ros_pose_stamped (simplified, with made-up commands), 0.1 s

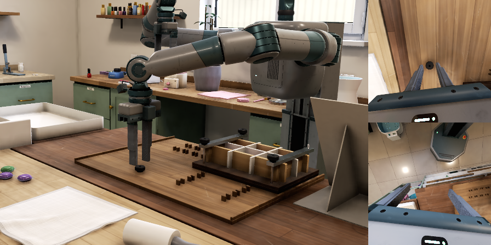R 468 -232 273, 0 0 -100, 0 100 0, 128. L 780 273 48, 0 0 -100, -91 -42 0, 42. Base. Camera 1249 1432 425, -46 -87 -21, -89 46 3
right_pose: {position: {x: 0.4679, y: -0.2325, z: 0.2733}, orientation: {x: 0.000, y: -1.000, z: 0.000, w: 0.001}}
right_gripper: {position: 0.1280}
left_pose: {position: {x: 0.7795, y: 0.2729, z: 0.0484}, orientation: {x: 0.843, y: -0.538, z: -0.001, w: 0.001}}
left_gripper: {position: 0.0418}
base: {forward: 0.0000, left: 0.0000, turn_left: 0.000}

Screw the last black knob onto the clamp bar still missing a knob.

right_pose: {position: {x: 0.4677, y: -0.2324, z: 0.2734}, orientation: {x: 0.000, y: -1.000, z: 0.000, w: 0.001}}
left_pose: {position: {x: 0.7791, y: 0.2741, z: 0.0393}, orientation: {x: 0.845, y: -0.534, z: 0.003, w: 0.000}}
